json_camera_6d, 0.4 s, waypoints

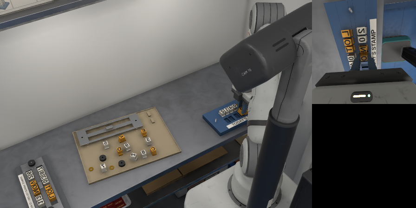R 374 22 1571, 4 73 69, 49 58 -65, 20. Base. Camera 1159, -4 -73 -68
{"arm": {"position": [0.374, 0.022, 1.571], "rotation": [0.870, -0.365, 0.332, 0.492, 0.583, -0.646], "gripper": 0.020}, "base": [0.000, 0.000, 0.000]}

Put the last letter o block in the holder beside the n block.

{"arm": {"position": [0.373, 0.025, 1.574], "rotation": [0.870, -0.369, 0.328, 0.491, 0.578, -0.652], "gripper": 0.000}, "base": [0.000, 0.000, 0.000]}
